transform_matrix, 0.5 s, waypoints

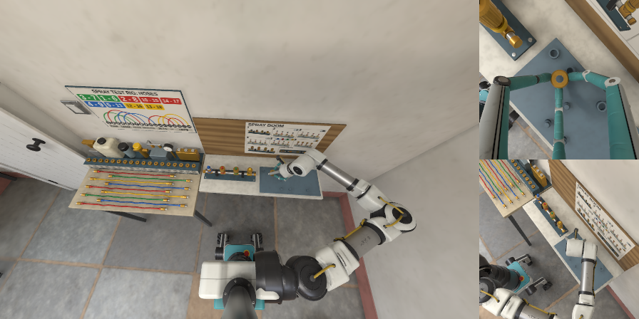R 532 -208 44, 27 26 -93, 28 -94 -18, 26, tips 0 -21 198, 19 12 199, -12 7 199. Base. Camera 124 -9 980, 47 1 -88, 1 -100 -1
matrix: 0.921 0.280 0.271 0.532 0.211 -0.942 0.260 -0.208 0.328 -0.182 -0.927 0.044; gripper: 0.026; thumb: 0.000 -0.021 0.198; index: 0.019 0.012 0.199; middle: -0.012 0.007 0.199
base: 0.000 0.000 0.000

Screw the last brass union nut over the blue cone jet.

matrix: 0.910 0.329 0.254 0.520 0.255 -0.924 0.284 -0.186 0.328 -0.194 -0.924 0.036; gripper: 0.012; thumb: 0.000 -0.005 0.193; index: -0.004 -0.005 0.189; middle: 0.009 -0.004 0.190
base: 0.000 -0.001 0.000
